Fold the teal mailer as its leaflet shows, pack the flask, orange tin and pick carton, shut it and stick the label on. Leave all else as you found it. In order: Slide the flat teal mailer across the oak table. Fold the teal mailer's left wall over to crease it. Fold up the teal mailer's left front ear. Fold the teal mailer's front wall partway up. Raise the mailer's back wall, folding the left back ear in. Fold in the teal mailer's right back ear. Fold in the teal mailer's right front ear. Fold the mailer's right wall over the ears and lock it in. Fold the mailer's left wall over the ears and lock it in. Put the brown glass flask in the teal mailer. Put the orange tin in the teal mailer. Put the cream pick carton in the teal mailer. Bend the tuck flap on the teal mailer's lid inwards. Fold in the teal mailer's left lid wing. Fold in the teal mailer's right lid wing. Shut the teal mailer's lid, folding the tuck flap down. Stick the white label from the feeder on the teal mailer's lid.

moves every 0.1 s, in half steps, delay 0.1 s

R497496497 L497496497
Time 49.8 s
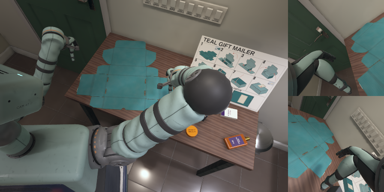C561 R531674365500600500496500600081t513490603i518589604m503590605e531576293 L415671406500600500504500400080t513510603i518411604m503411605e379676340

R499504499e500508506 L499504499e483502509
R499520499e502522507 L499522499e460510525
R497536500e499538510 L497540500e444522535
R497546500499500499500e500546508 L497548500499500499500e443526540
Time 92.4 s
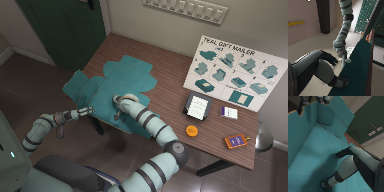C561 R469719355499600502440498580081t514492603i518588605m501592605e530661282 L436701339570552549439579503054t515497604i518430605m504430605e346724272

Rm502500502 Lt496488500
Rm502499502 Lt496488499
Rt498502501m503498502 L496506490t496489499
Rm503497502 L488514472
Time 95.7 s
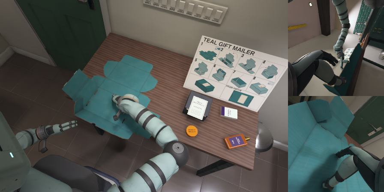C561 R468719355499600503440497580081t511492603i518588605m505589605e530662282 L417709324570552549439579504048t512491605i518430605m504430605e317711259

Rt498503500
Rm498492502
Rt500503500
hold
Rt501502500
Rt501502501
Rt502502501m497491502
hold
Rt503502501
hold
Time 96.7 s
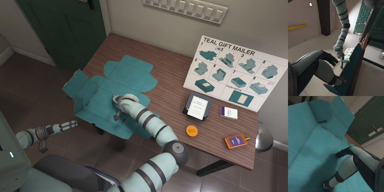C561 R468719355499600502439497579081t511493603i518588605m504589605e530661282 L417709324570552549439579504048t512491605i518430605m504430605e317711259

Rt504502501
Rm497492502
Rt505502500
hold
Rm496492502
Rt506502501
hold
Rt507501501
hold
Rt508502501
hold
Rm496492502
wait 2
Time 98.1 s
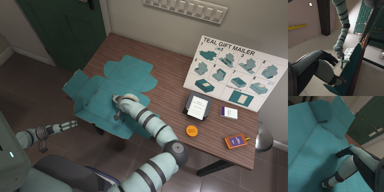C561 R468719355499600502439498579081t515492603i518588605m504589605e530661282 L417709324570552549439579504048t512491605i518430605m504430605e317711259

Rm496493502
L488500513496506502500
Rt503502500 L454500539489518503500
R504512496494506497500t502502500 L432498562482528505500
R501490493494510497500 L428498572479532505500
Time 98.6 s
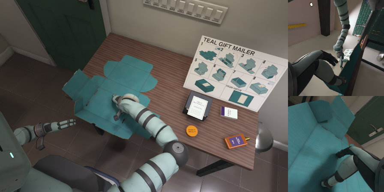C561 R468719355499600502439498579081t516493603i518588605m503590605e530661282 L410709329573556539438578505048t512491605i518430605m504430605e307705271

R498476487496518499500t500500501 L437496578477530503500
R490478479499526499500t497497501m499497501 L450494582477530503500
R485488472499532499500t496497500m502504499 L462494589477528503500
R484496474499534499500t497497499m503506498 L478496595480524503500e531494610
